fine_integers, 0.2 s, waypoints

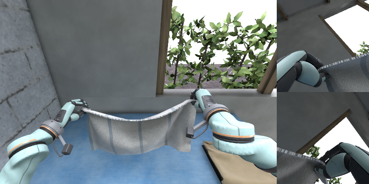R 520 -201 1248, 80 -5 -60, 60 3 80, 0, tips 16 33 104, 18 44 105, 3 38 105. L 518 198 1209, 79 -41 -46, -50 2 -87, 0, tips 13 -38 102, 18 -43 104, 7 -46 104. Base. Head 0 26. Camera 106 0 1501, 88 0 -47, 0 -100 0
51959,-20126,124785,16484,16519,7743,0,1639,3311,10408,1751,4448,10478,349,3785,10477,51763,19790,120856,-14366,18769,-12974,0,1308,-3821,10169,1807,-4340,10439,730,-4636,10428,0,0,0,16,4490

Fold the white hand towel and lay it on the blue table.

51861,-20912,123886,16524,16443,8186,0,1977,7188,7801,1551,1930,8920,483,2475,9581,51877,20231,122301,-15133,18720,-12400,0,1911,-6969,7995,1553,-1909,8954,449,-3404,9770,-2,-9,-3,20,4490
